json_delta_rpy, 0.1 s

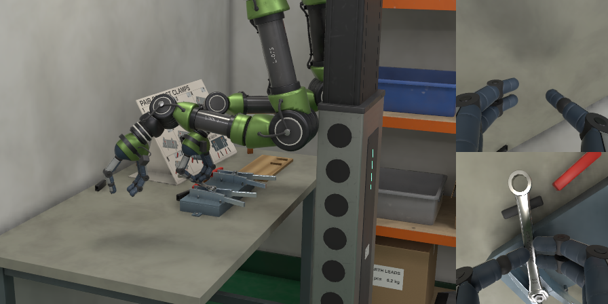R 346 -5 863, 0 2 -100, -48 -87 -2, 4, tips 0 -11 129, 12 10 131, -12 10 131. L 412 295 928, 25 6 -97, 60 78 20, 34, tips 0 26 146, 12 -25 147, -12 -25 147. Base. Camera -558 1832 1549, 38 -88 -28, -92 -40 0

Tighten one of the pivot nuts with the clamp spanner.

{"right": {"position": {"x": -1.5, "y": -2.0, "z": 0.0}, "rotation": {"roll": 0.0, "pitch": 0.0, "yaw": -2.0}, "grip": 0.00}}
